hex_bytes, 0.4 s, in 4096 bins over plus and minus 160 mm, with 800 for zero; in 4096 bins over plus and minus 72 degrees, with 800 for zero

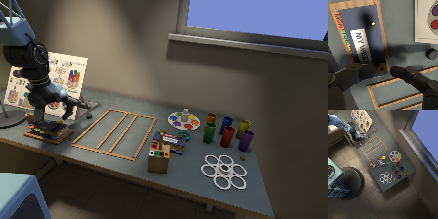R -388 410 576, 8 99 15, 45 -17 87, 24, tips 0 -25 158, 30 124 157, 0 22 160, -30 121 161. Camera 1268, 4 48 88, 100 -9 0

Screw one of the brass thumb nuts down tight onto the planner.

8238007F27EE8B03F1D78800800800800800800800800800800800800
